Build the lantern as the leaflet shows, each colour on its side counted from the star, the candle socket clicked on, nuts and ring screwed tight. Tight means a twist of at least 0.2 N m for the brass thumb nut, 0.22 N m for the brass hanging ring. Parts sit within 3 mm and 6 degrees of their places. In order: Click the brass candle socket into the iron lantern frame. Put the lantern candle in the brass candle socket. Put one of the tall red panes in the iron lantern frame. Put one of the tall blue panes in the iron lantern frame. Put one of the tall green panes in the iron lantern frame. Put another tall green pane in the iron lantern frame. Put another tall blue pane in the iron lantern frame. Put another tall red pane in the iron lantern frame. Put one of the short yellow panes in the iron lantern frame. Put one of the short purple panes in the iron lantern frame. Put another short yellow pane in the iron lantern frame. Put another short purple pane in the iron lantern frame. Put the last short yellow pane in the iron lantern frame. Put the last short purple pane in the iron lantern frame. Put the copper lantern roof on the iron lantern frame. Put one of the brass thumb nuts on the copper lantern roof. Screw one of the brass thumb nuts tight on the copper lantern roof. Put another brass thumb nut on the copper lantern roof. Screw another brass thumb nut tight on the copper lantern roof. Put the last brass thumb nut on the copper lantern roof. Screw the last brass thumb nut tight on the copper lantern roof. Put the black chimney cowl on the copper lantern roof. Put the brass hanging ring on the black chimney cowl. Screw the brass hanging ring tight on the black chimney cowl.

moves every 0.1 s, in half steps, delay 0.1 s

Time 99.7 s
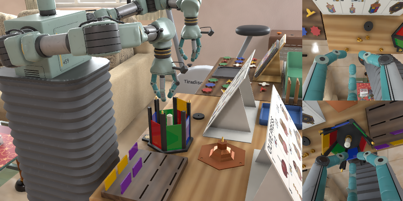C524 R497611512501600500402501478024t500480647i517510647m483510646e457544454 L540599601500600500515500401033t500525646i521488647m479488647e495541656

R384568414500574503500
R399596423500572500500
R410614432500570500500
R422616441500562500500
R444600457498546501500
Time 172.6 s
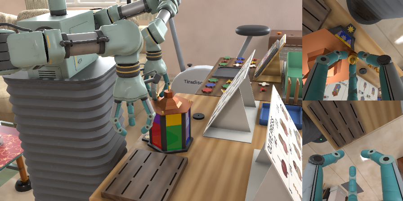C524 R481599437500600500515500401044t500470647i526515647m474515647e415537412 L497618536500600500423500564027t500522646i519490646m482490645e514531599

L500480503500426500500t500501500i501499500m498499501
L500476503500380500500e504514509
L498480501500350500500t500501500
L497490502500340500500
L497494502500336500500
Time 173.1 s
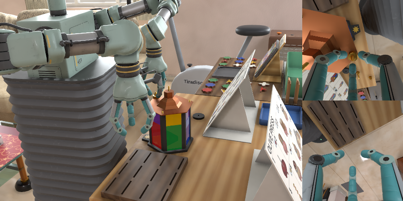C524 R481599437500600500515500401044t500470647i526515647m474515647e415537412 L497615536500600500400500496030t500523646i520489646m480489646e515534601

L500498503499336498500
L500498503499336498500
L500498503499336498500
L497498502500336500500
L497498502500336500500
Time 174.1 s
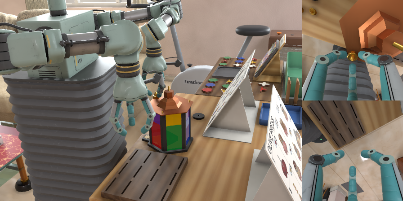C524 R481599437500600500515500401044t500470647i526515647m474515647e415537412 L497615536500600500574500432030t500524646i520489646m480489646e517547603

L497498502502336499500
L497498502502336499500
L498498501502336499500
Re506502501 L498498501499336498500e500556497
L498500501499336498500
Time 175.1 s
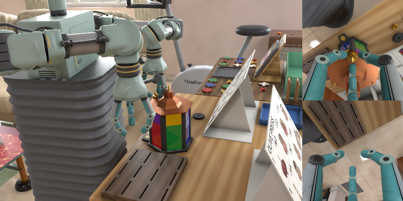C524 R481599437500600500515500401044t500470647i526515647m474515647e415537412 L497617536500600500520500598029t500523646i520489646m481489646e518568603

hold
L500500503499484498500t500495498i493504497m507504497
Lt500491496i487507494m512507494
Lt500490495i486508493m513508493
L498498501500526500500i487507494m511507494
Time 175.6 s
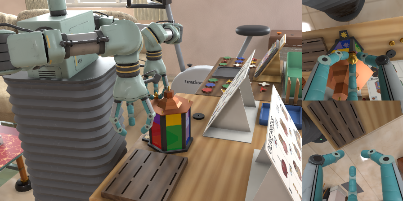C524 R481599437500600500515500401044t500470647i526515647m474515647e415537412 L497618536500600500500500600020t500518646i516491646m485491646e517570602

L498498501500576500500i488506494
L500496503500622500500t500492496
L500496503500650500500
L500496503500660500500i489507494
L500496503500662500500
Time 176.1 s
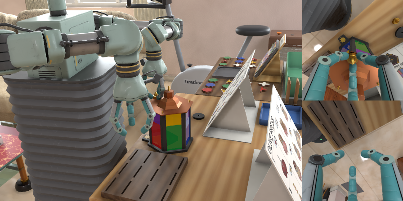C524 R481599437500600500515500401044t500470647i526515647m474515647e415537412 L497618536500600500575500566020t500518645i515490646m484492646e518563603

L500496503500662500500t500491496i488509493m513506493
L500498503500664500500
L500498503500664500500
L500498503500664500500t500491496
L500496503500664500500m514506493
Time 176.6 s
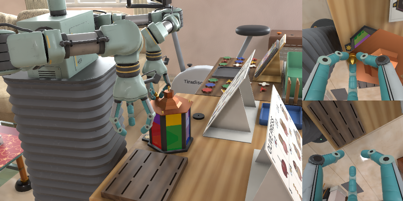C524 R481599437500600500515500401044t500470647i526515647m474515647e415537412 L497618536500600500592500461019t500518645i515490646m484491646e518553603

L500496503500664500500
L500496503500664500500
L500498503500664500500
L500498503500666500500
L500496503500666500500
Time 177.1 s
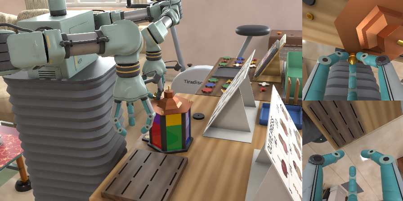C524 R481599437500600500515500401044t500470647i526515647m474515647e415537412 L497618536500600500505500400019t500518645i515491646m484492646e517544602

L500496503500666500500
L500496503500664500500t500490496i489510493
L500498503500664500500
L500498503500664500500
L498498501500664500500
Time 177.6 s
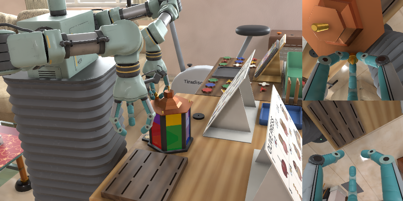C524 R481599437500600500515500401044t500470647i526515647m474515647e415537412 L497618536500600500412500452019t500518646i516492646m485492646e515537601

L498498501501664502500
L498496501501664502500t500491496i489508494m513505494
L498498501500666500500
L500496503500638500500t500495498i494504497m506503497
L498498504500590500500t500499500i499500500m500501500
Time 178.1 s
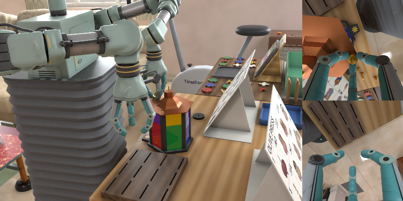C524 R481599437500600500515500401044t500470647i526515647m474515647e415537412 L497618536500600500412500547020t500519646i516491646m485492646e514531599

L500496503500544500500t500502500i501499500m499499500
Lt500503500i502499500m498498500
L500498503
hold
Li501500500m499499500
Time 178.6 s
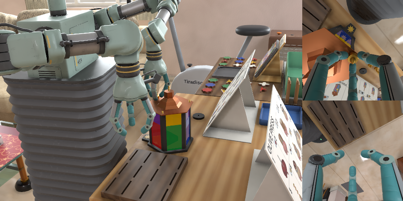C524 R481599437500600500515500401044t500470647i526515647m474515647e415537412 L497618536500600500423500563026t500522646i518490646m482490646e514530599

L497498502t500501500i502499500m498499500
L497492502500474500500
L497480502500426500500
L497476502500380500500m499499501
L498480501499350498500
L498490504500340500500t500501500
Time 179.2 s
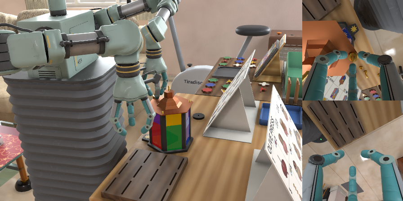C524 R481599437500600500515500401044t500470647i526515647m474515647e415537412 L497615536500600500400500507029t500523646i520489646m480488647e514531600

L500494503499336498500
L500498503500336500500
L498498501500336500500e510538507
L498498501500336500500
L497498502499336498500
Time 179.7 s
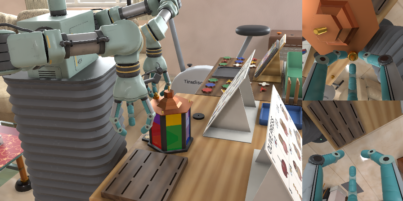C524 R481599437500600500515500401044t500470647i526515647m474515647e415537412 L497615536499600500441500419030t500524646i520489646m480488647e515537601

L498498504499336498500
L498498504499336498500
L497498502500336500500
L498498501500336500500
L498498501500334500500
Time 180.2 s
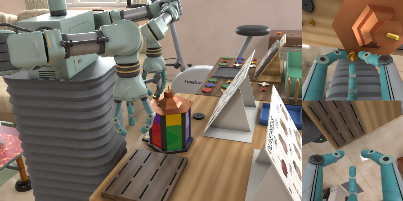C524 R481599437500600500515500401044t500470647i526515647m474515647e415537412 L497615536500600500547500412030t500524646i520489646m480488647e517544603

L500498503500334500500
L498498504500336500500
L498498504500336500500
L497498502500336500500
L498498501500336500500
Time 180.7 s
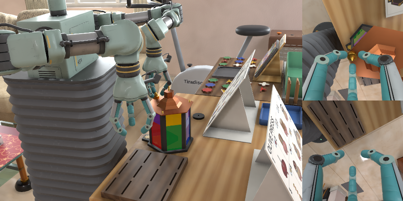C524 R481599437500600500515500401044t500470647i526515647m474515647e415537412 L497615536500600500600500504030t500524646i520489646m480488647e518552604

L498500501500336500500
L498504501500336500500
L497510502500336500500
L497516502500336500500
L498514504500362500500t500496501i497502501m504503500
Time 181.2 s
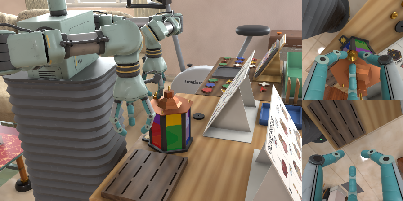C524 R481599437500600500515500401044t500470647i526515647m474515647e415537412 L497616536500600500539500592030t500524646i520489646m480488647e518562603

L500510503500410500500
Lt500495500i496502500
L498500501t500494498i493504497m508504497
Lt500498500i498501500m501500500
Lt500499500i498500500
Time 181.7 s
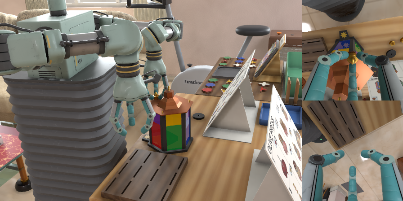C524 R481599437500600500515500401044t500470647i526515647m474515647e415537412 L497618536500600500501500600023t500519647i517491647m483490647e518567603

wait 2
L498498501500550500500t500498499i497500499m501501499
L498498501500600500500
L500498503500640500500i497501499
L500498503500656500500
L500498503500662500500t500497499m502500500
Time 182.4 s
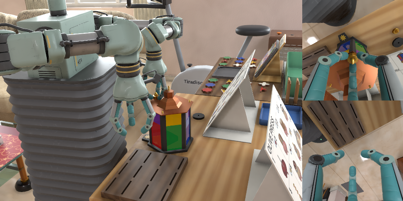C524 R481599437500600500515500401044t500470647i526515647m474515647e415537412 L497618536500600500559500581022t500519647i516489647m483491647e518561603

L500498503500664500500i498503499
L500498503500664500500
L498498501500664500500i498504498
L498498501500664500500t500498499m502501499
L500498503500664500500
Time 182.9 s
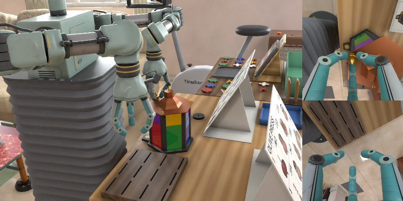C524 R481599437500600500515500401044t500470647i526515647m474515647e415537412 L497618536500600500598500483022t500519647i516489647m483491647e518551603

L500498503498664501500i498505499m503501499
L500498503500664500500
L498498504500664500500t500498499
L498498504500664500500i498505498
L500498503500666500500
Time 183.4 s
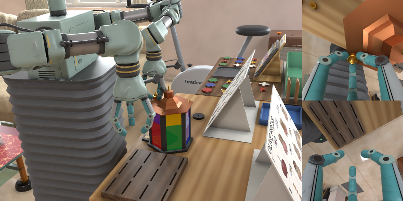C524 R481599437500600500515500401044t500470647i526515647m474515647e415537412 L497618536500600500527500404021t500519647i516490647m483491647e517542602

L500498503500666500500m504501498
L500498503500666500500t500497499
L500498503500664500500i497504499
L500498503501664502500
L498498501501664502500m504500499
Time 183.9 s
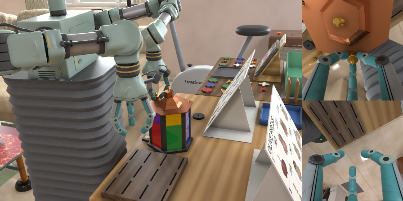C524 R481599437500600500515500401044t500470647i526515647m474515647e415537412 L497618536500600500432500426021t500519647i516491647m483491647e515536600

L498498501500664500500m505500499
L498498501500664500500
L500498503500664500500i497503498
L500498503500656500500t500500498i501501498m501498498
L500498503500616500500t500502498i503500498m499497498
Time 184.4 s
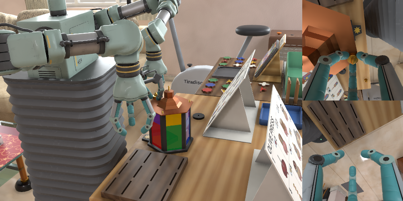C524 R481599437500600500515500401044t500470647i526515647m474515647e415537412 L497618536500600500404500528021t500519647i516491647m484491647e514530598

L500496503t500502499i503499499m498497499
Lt500502500m497498500
L497494502500500500500i502498501m497499501
L497486502500452500500i501498501
L497476502500402500500t500501501i501498501m498500501
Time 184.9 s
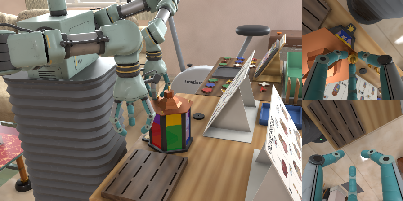C524 R481599437500600500515500401044t500470647i526515647m474515647e415537412 L497618536500600500421500562028t500522646i520490646m481488646e513529598

L497478502500362500500
L498484504500344500500
L500492503500338500500
L500496503500336500500
L498498501499336498500
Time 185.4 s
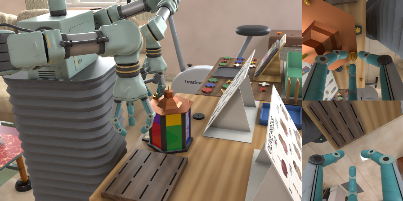C524 R481599437500600500515500401044t500470647i526515647m474515647e415537412 L497615536500600500404500474030t500523647i520489646m480488646e514532600

L497498502499336498500
L497498502499336498500
L498498504499336498500
L500498503500336500500
L500498503500336500500
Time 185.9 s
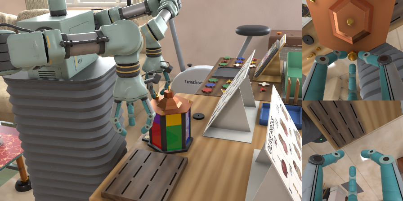C524 R481599437500600500515500401044t500470647i526515647m474515647e415537412 L497615536500600500482500402030t500523647i520489646m480488646e516537602

L498498501500336500500
L498498501500336500500
L497498502500336500500
L497498502499334498500
L497498502499334498500
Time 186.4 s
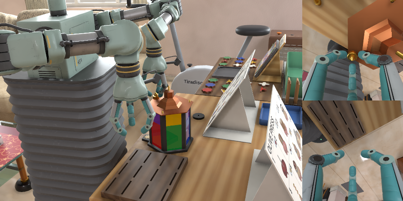C524 R481599437500600500515500401044t500470647i526515647m474515647e415537412 L497615536500600500581500441030t500523647i520489646m480488646e517544603

L500498503500336500500
L500498503500336500500
L500498503500336500500
L498502501500336500500
L497506502500336500500
